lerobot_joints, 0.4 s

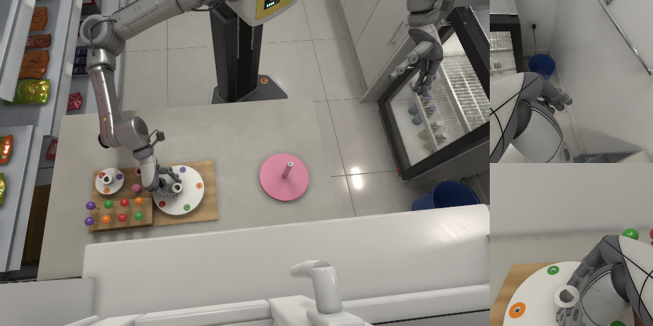R joints -40 63 27 91 -90 29 -152, 397 -673 49, 46 38 -80, 63 -77 0, 16, tips 15 27 134, 17 73 135, 6 47 80, -11 44 71. L joints 84 43 -51 99 -116 89 -40, 652 -11 340, 30 -69 -66, -60 -67 44, 104, tips 9 10 133, 25 -112 135, 6 -113 135, -11 -113 131. Torso joints 712. Base. Camera 727 -667 950, -27 24 -93, 63 78 2
{"right_j1.pos": -40.2, "right_j2.pos": 62.6, "right_j3.pos": 27.4, "right_j4.pos": 90.7, "right_j5.pos": -89.7, "right_j6.pos": 29.4, "right_j7.pos": -152.2, "right_grip.pos": 16, "right_thumb_x.pos": 14.8, "right_thumb_y.pos": 27.4, "right_thumb_z.pos": 133.7, "right_index_x.pos": 16.8, "right_index_y.pos": 72.9, "right_index_z.pos": 135.2, "right_middle_x.pos": 6.5, "right_middle_y.pos": 47.3, "right_middle_z.pos": 79.7, "right_ring_x.pos": -10.8, "right_ring_y.pos": 44.0, "right_ring_z.pos": 70.8, "left_j1.pos": 84.1, "left_j2.pos": 43.3, "left_j3.pos": -50.7, "left_j4.pos": 99.3, "left_j5.pos": -116.3, "left_j6.pos": 89.3, "left_j7.pos": -39.8, "left_grip.pos": 100, "left_thumb_x.pos": 8.8, "left_thumb_y.pos": 9.9, "left_thumb_z.pos": 133.1, "left_index_x.pos": 24.9, "left_index_y.pos": -112.5, "left_index_z.pos": 134.8, "left_middle_x.pos": 6.5, "left_middle_y.pos": -112.6, "left_middle_z.pos": 135.3, "left_ring_x.pos": -11.4, "left_ring_y.pos": -113.2, "left_ring_z.pos": 131.3, "t1.pos": 711.9, "forward.pos": 0.0, "left.pos": 0.0, "turn_left.pos": 0.0}

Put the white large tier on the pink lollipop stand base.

{"right_j1.pos": -45.1, "right_j2.pos": 66.9, "right_j3.pos": 31.4, "right_j4.pos": 98.1, "right_j5.pos": -106.3, "right_j6.pos": 29.1, "right_j7.pos": -125.7, "right_grip.pos": 1, "right_thumb_x.pos": 15.9, "right_thumb_y.pos": 48.9, "right_thumb_z.pos": 127.5, "right_index_x.pos": 19.8, "right_index_y.pos": 50.9, "right_index_z.pos": 128.2, "right_middle_x.pos": 6.5, "right_middle_y.pos": 47.3, "right_middle_z.pos": 74.1, "right_ring_x.pos": -10.8, "right_ring_y.pos": 44.0, "right_ring_z.pos": 66.2, "left_j1.pos": 84.0, "left_j2.pos": 43.4, "left_j3.pos": -50.7, "left_j4.pos": 99.3, "left_j5.pos": -116.3, "left_j6.pos": 89.2, "left_j7.pos": -39.8, "left_grip.pos": 100, "left_thumb_x.pos": 8.8, "left_thumb_y.pos": 9.9, "left_thumb_z.pos": 133.1, "left_index_x.pos": 24.9, "left_index_y.pos": -112.5, "left_index_z.pos": 134.8, "left_middle_x.pos": 6.5, "left_middle_y.pos": -112.5, "left_middle_z.pos": 135.3, "left_ring_x.pos": -11.4, "left_ring_y.pos": -113.2, "left_ring_z.pos": 131.3, "t1.pos": 712.1, "forward.pos": 0.1, "left.pos": 0.0, "turn_left.pos": 0.0}
